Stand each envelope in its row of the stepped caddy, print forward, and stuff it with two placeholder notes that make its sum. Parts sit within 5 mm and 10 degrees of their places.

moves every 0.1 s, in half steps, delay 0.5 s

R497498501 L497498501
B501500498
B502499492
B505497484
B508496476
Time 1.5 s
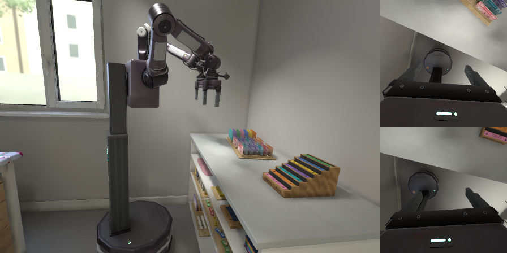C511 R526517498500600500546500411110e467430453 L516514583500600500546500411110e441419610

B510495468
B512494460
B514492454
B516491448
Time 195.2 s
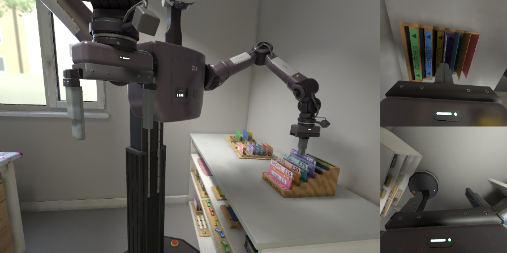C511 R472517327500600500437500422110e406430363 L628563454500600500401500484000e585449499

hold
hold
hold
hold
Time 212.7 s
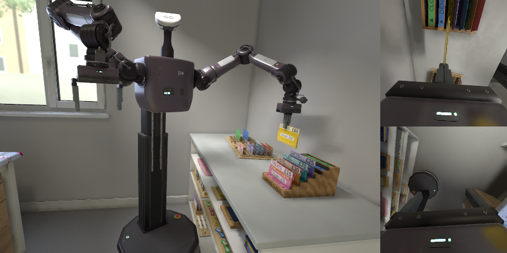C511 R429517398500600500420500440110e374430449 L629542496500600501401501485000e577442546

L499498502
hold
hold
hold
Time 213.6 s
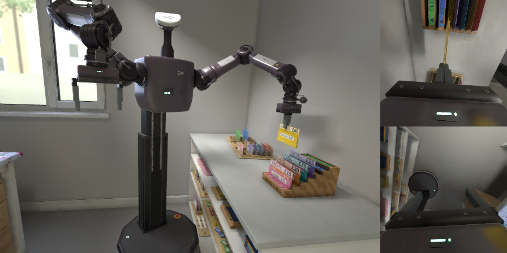C511 R429517399500600500420500440110e374430449 L629542497500600501401501485000e577442546

B544477501
B545477501
B542478501
B535481501
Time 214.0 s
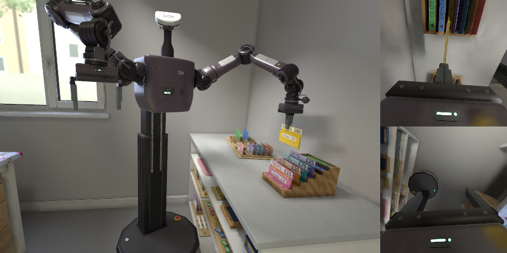C511 R431516390500600500420500440110e376430439 L630542489501600500401501485000e579442536

B526486501
B516492500
hold
hold
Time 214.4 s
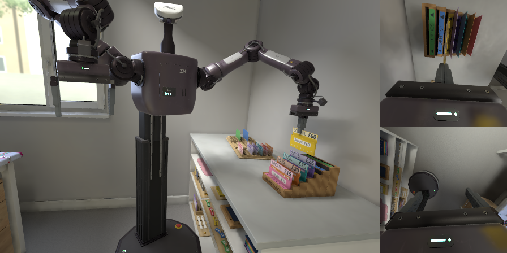C511 R434517369500600501420500440110e379430423 L634542468500600501401501485000e581442520

B500500500
L499500502
hold
hold
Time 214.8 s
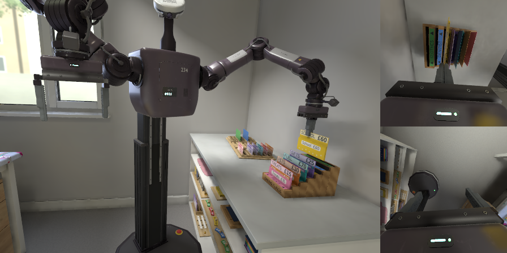C511 R436517357500600501420500440110e380430410 L635542457501600501401501485000e583442507

hold
hold
hold
hold
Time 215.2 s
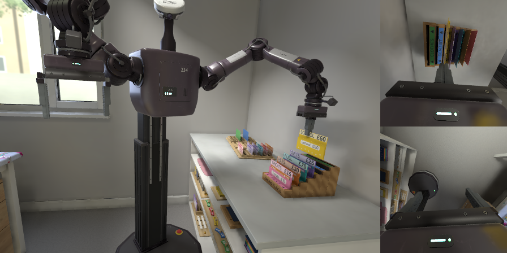C511 R436517359500600500420500440110e381430409 L635542458500600501401501485000e584442506

hold
hold
hold
hold
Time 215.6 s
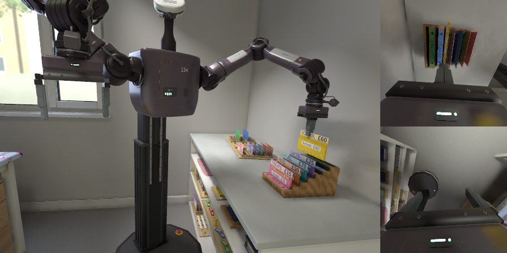C511 R436517358500600500420500440110e381430409 L635542457500600501401501485000e583442506

hold
hold
hold
hold
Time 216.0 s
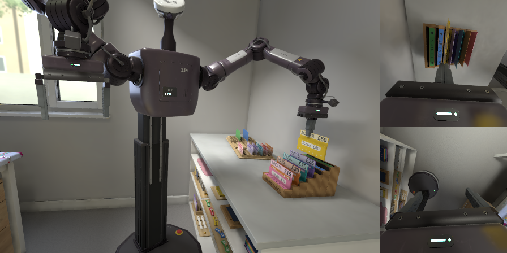C511 R436517358500600500420500440110e381430409 L635542457500600501401501485000e584442506

L498508504
L497520505
L497536510
L498544513
L498542513497498501500
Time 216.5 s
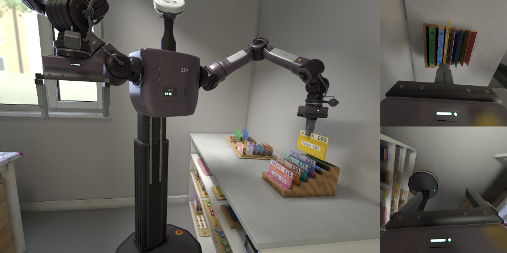C511 R436517358500600500420500440110e381430409 L635542457500600501401501485000e584442506

L499534506
L498532504500500500500
L499532502
L499532502
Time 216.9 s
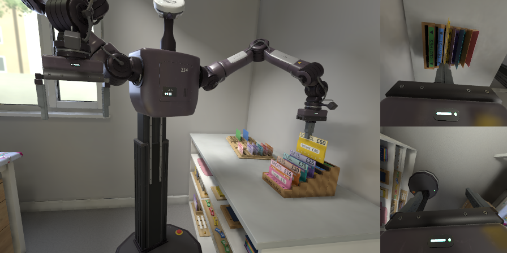C511 R436517358500600500420500440110e381430409 L635547458500600501401501485000e585444507

L499530502
L499524502
L499516502
L497508501
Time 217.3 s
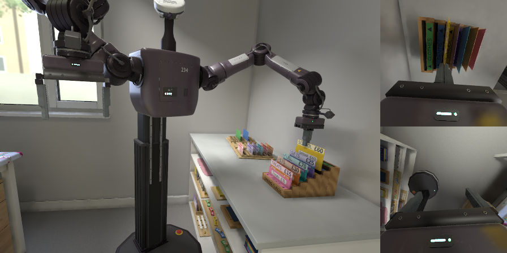C511 R436517358500600500420500440110e381430409 L635557460500600500401500484000e588449506

hold
L497498501
hold
L499498502500500500520
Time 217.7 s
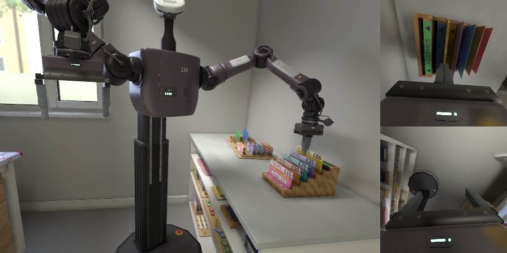C511 R436517358500600500420500440110e381430409 L635563460500600500401500484000e589452505

hold
hold
hold
hold
hold
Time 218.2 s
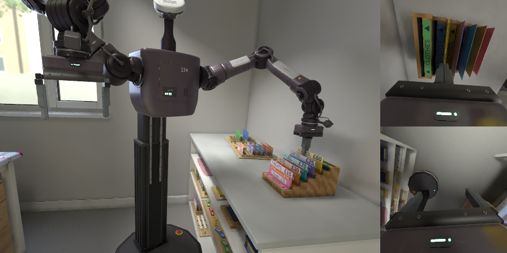C511 R436517358500600500420500440110e381430409 L635564460500600500401500484000e589452505

hold
hold
hold
hold
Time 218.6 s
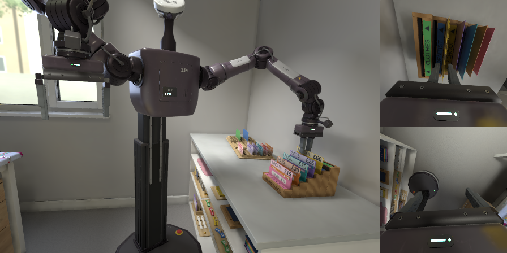C511 R436517358500600500420500440110e381430409 L636564460500600500401500484020e589452505

hold
L497486501
L496472503
L497464512
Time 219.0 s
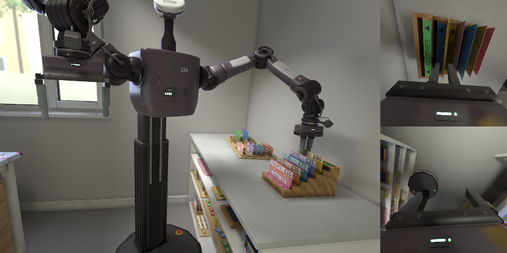C511 R436517358500600500420500440110e381430409 L636564460500600500401500484020e589452505

L496464527
L495474557
L494488586500502500500
L492504600500506500500e481500571
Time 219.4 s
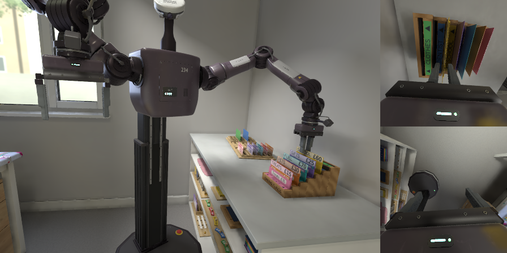C511 R436517358500600500420500440110e381430409 L635561460500600500401500484020e588451506

L489512606500508500500e479502567
L489516606500506500500e477502562
L490518604500506500500e475498552
L490518604e474492541
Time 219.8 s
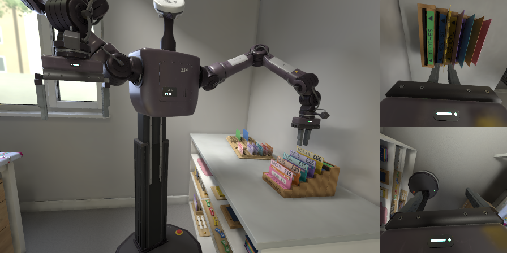C511 R436517358500600500420500440110e381430409 L635556469500600500401500485020e586449512

L487520605502504501500
L488518608503506499500
L491518607501506498500
L489518606500504500500
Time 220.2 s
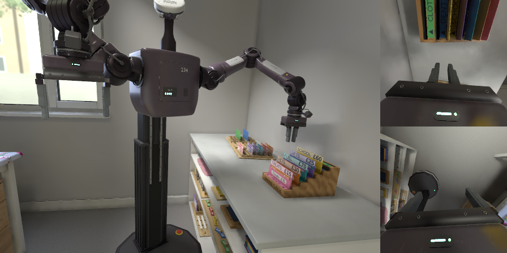C511 R436517359500600500420500440110e381430409 L633559491500600499401500490020e581449529

L489520606500504500500
L490520604500506500500
L490522604500506500500
L490526599501506498500
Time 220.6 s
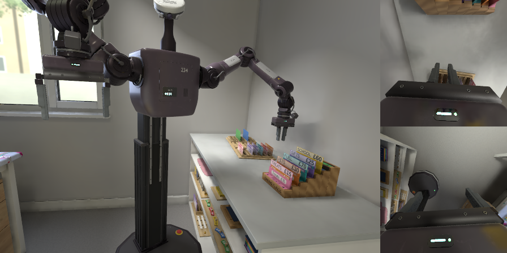C511 R436517358500600500420500440110e381430409 L631563514500600500400500494020e575447537

L491530593
L493532574500502500500
L494534555
L496528531
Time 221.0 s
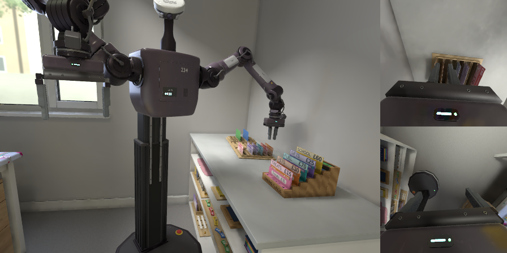C511 R436517358500600500420500440110e381430408 L629568537500600499400500498020e572446541

L497518512
L496508503
hold
hold
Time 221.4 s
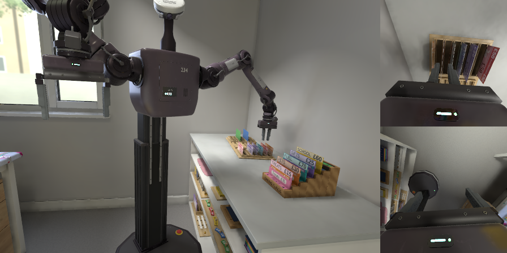C511 R436517359500600500420500440110e381430408 L627575556500600499400500501020e572450544

hold
L501512503501500498500
L504524502503502499500
L502526501
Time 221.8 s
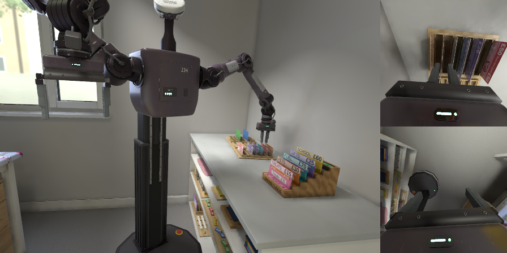C511 R436517358500600500420500440110e381430408 L627579559500600499400500501020e573454544

L499520502
L496510500
hold
hold
L498498499500500500480
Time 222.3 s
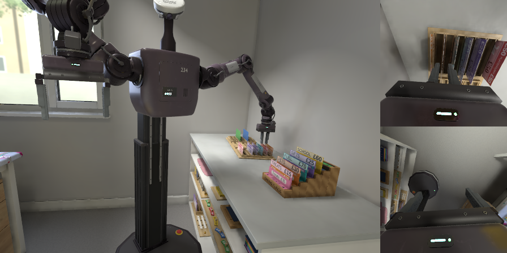C511 R436517358500600500420500440110e381430408 L628583559500600500400500501020e575457544

hold
hold
hold
L497498501
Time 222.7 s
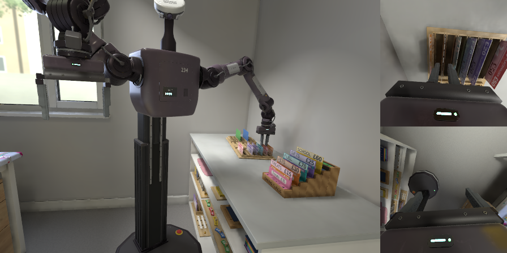C511 R436517358500600500420500440110e381430408 L628585559500600501400500501020e575458545

hold
hold
L497498501
hold
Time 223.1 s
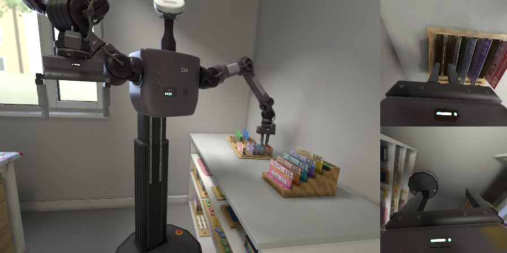C511 R436517358500600500420500440110e381430408 L628585559500600501400500501020e576459544

hold
L497484501
L498468499
L498442495
L498420486e479442488
L499410466e476434482
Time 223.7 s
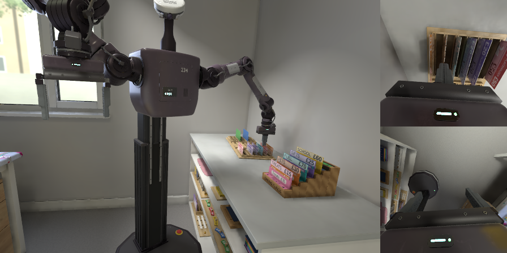C511 R436517358500600500420500440110e381430408 L628585559500600501400500501000e576459545

L499414442e475440479
L501426425500496500500e476452480
L501438414500494500500e483462481
L502450408498494499500e491472482
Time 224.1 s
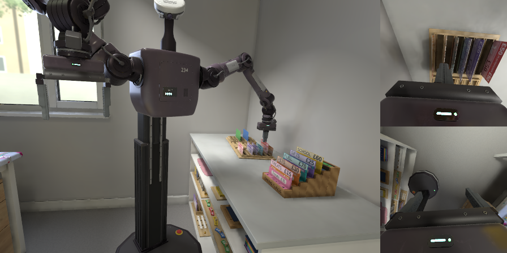C511 R436517358500600500420500440110e381430408 L628576558500600501400500501000e573454544

L503458402498494499500
L502464399499494502500
L502466399499494502500
L502466399
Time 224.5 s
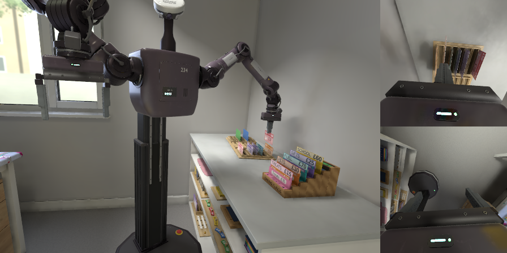C511 R436517358500600500420500440110e381430408 L629559544501600501400501500000e568440540

L503466397500496500500
L501466396500494500500e516496466
L500468398498494499500e517496459
L502466399498496499500
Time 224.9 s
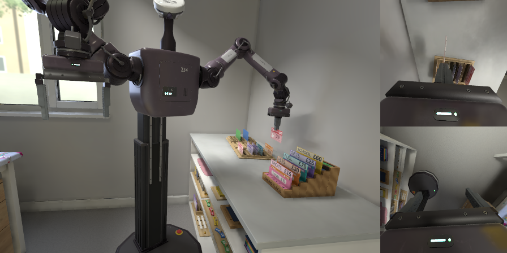C511 R436517358500600500420500440110e381430408 L630550522500600500400500495000e567435536

L503466397498496499500
L503468397500494500500
L503474397499494502500
L503484397497494501500e530514443
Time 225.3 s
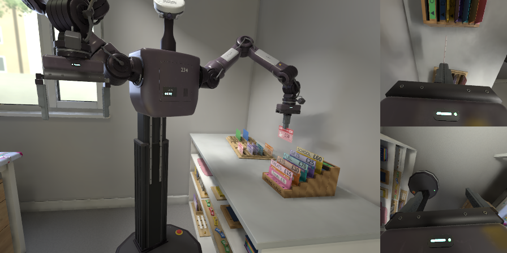C511 R436517358500600500420500440110e381430408 L631543499500600501400501491000e570434530

L502494403498494499500e530518443
L502512423e530526452
L499528446e526530464
L499530475
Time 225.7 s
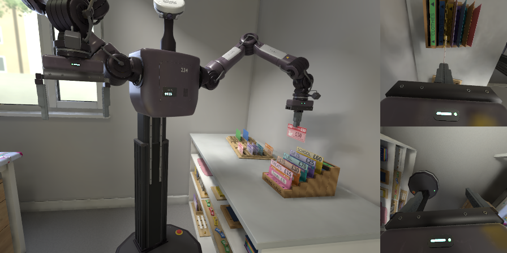C511 R436517358500600500420500440110e381430409 L632536476501600501401501487000e574434519

L499520493
L499510502
hold
hold
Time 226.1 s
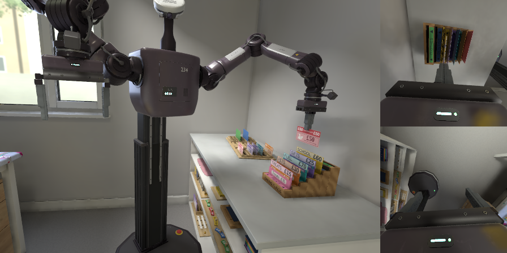C511 R436517358500600500420500440110e381430409 L633538456500600500401500484000e581439506

hold
L500510500
L503522499
L506532501
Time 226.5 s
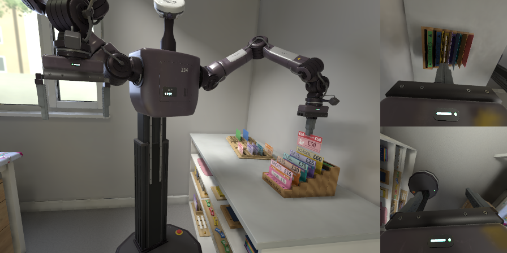C511 R436517358500600500420500440110e381430409 L633541455500600500401500484000e583440505

L510538503
L508538502
L505534503500502500500
L503530504
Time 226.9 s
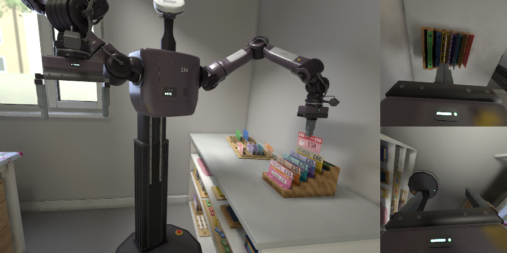C511 R436517358500600500420500440110e381430409 L634544454500600500401500484000e583442504

L499526502502500501500
L496524500
L496520500503500499500
L497512501
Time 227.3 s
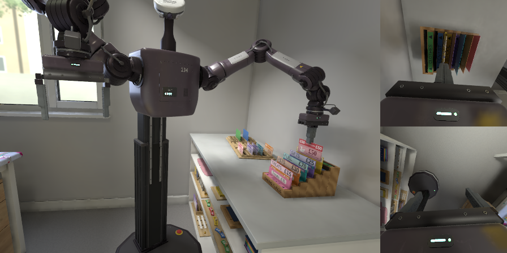C511 R436517358500600500420500440110e381430409 L636551454500600500401500484000e586445503

L497506501
L497502501
hold
hold
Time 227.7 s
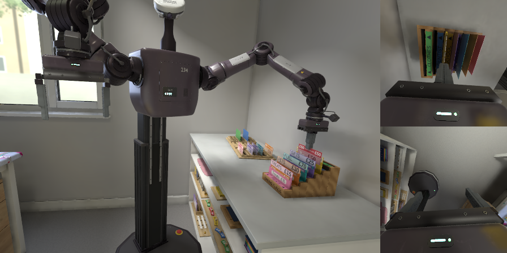C511 R436517358500600500420500440110e381430409 L636557454500600501401500485000e587448500

L499498502500500500520
hold
hold
hold
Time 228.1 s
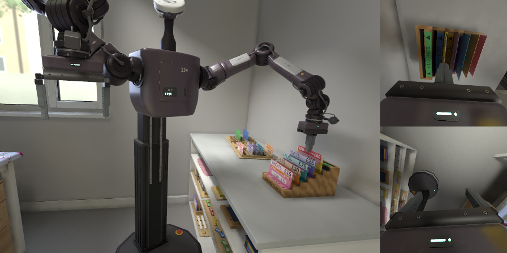C511 R436517358500600500420500440110e381430409 L636559454500600502401500485000e588449499

hold
hold
hold
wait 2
L497488507
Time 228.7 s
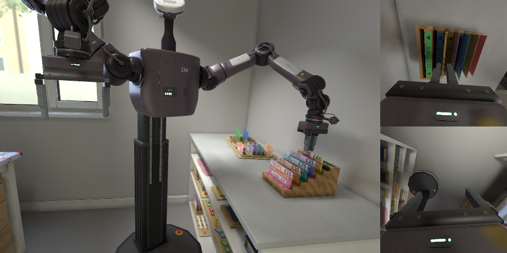C511 R436517358500600500420500440110e381430409 L636559454500600502401500485020e588449499

L498478517
L499478544
L497484570
L499494590500502500500
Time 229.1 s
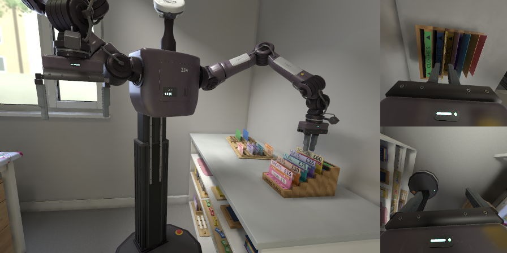C511 R436517358500600500420500440110e381430409 L636559454500600502401500485020e588449499

L500504602500506500500
L498512606500508500500
L497516603500506500500e483502558
L496518600500504500500e483502549
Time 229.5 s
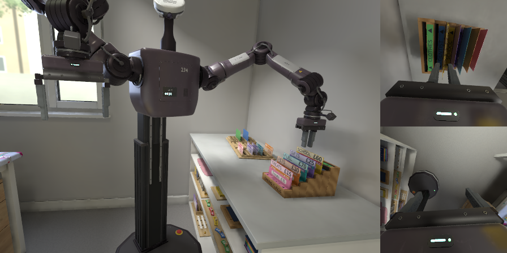C511 R436517358500600500420500440110e381430409 L636555461500600502401500485020e587447504

L498518601500504500500e483502545
L498518601500504500500e482500538
L497518603500504500500e483498532
L497518603500506500500e484498528
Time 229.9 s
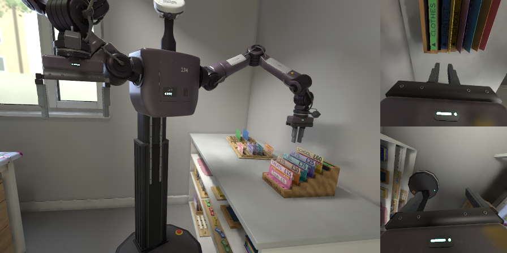C511 R436517359500600500420500440110e381430409 L636558486500600501401500489020e583447523

L497518603e487498523
L498520601500504500500e490500517
L498518601500506500500
L498520601501506498500
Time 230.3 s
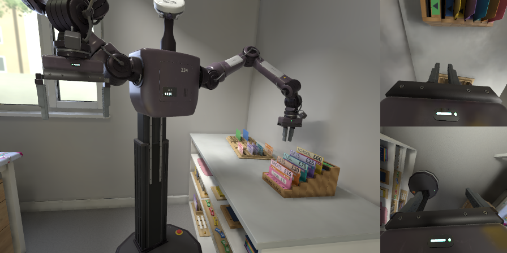C511 R436517358500600500420500440110e381430409 L635562508500600501400500493020e578447532

L496522600500506500500
L498526597498506499500
L500530589
L497532570
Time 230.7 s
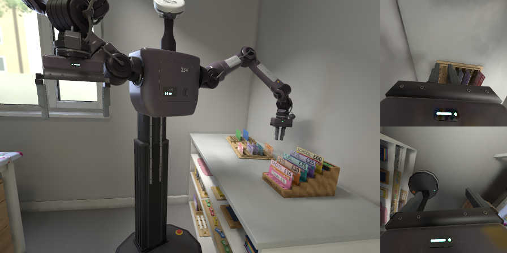C511 R436517358500600500420500440110e381430408 L635566527500600500400500496020e576447536

L497532552
L497526530
L497518512
hold
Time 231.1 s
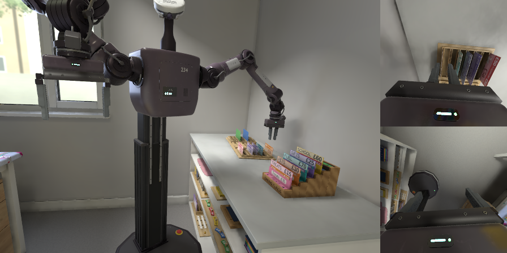C511 R436517358500600500420500440110e381430408 L635572549500600499400500501020e575450539

L497500501
hold
hold
L500510500
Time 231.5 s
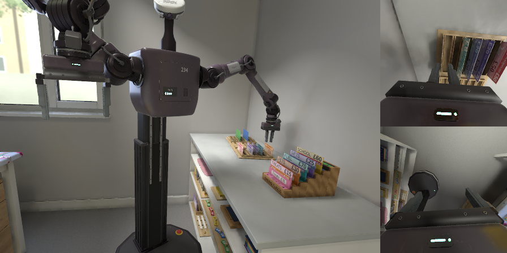C511 R436517358500600500420500440110e381430408 L635579559500600499400500501020e577457542

L504522500502502501500
L502526501
L500520500
L498510499
hold
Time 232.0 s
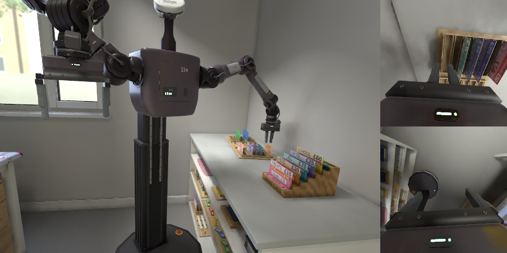C511 R436517358500600500420500440110e381430408 L635579559500600500400500500020e577458542

hold
L497498501501500498480
hold
hold
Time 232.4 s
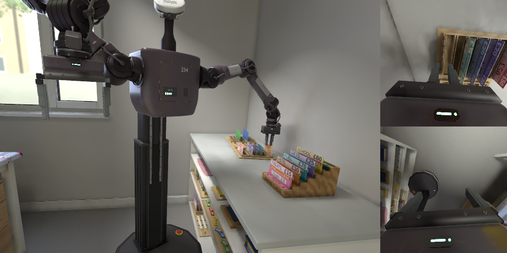C511 R437517358500600500420500440110e381430408 L636585559499600500400499501020e579463542

hold
hold
hold
hold
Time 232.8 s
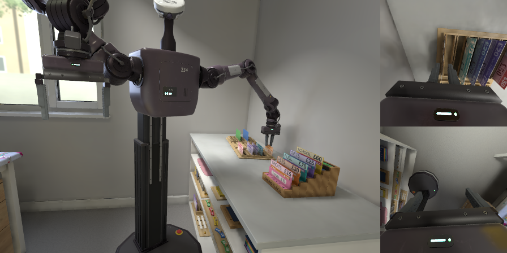C511 R436517358500600500420500440110e381430408 L636585559500600501400500501020e579463542

hold
L497484501
L496468498
L496442489
L495422478
L495416455
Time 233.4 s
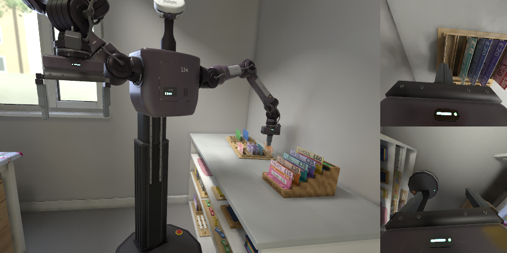C511 R436517358500600500420500440110e381430408 L636585559500600501400500501000e579463542

L495422431
L496434416499496502500e484450477
L495444409497492501500e487460476
L492450405497492501500
